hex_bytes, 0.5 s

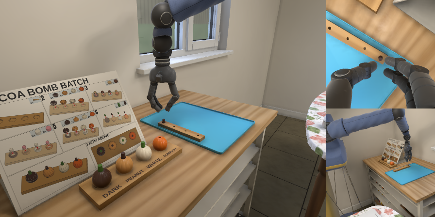R -4 319 819, 1 100 -1, -97 1 25, 15, tips 0 -19 177, 15 18 178, -15 18 178. Base. Camera 415, -1 37 93, 100 1 0

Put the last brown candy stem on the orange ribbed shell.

7B281091D8007F57FEE77800800800800800800800800800800800800
